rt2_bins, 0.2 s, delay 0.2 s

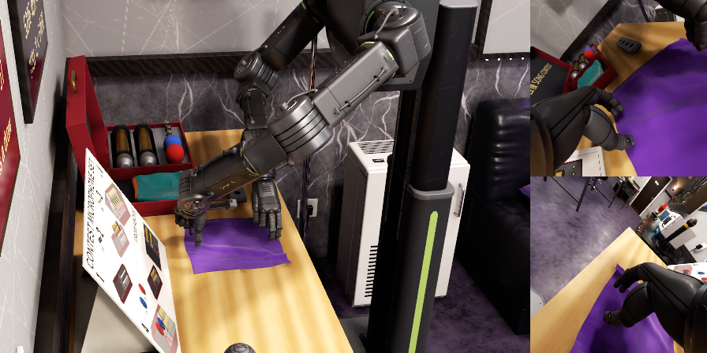R 303 132 29, 0 1 -100, -1 100 1, 42, tips 12 12 104, 20 67 105, 5 67 105, -8 34 55, -18 33 50. L 476 134 28, 0 0 -100, -2 100 0, 42, tips 12 -12 104, 20 -67 106, 5 -67 106, -9 -34 55, -18 -33 50. Base. Camera 612 1489 911, -18 -86 -47, -98 19 3

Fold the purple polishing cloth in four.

0 128 128 124 128 128 128 121 128 128 128 128 128 128 128 128 128 128 128 128 128 128 128 129 128 124 128 128 128 123 128 128 128 128 128 128 128 128 128 128 128 128 128 128 128 128 128 128
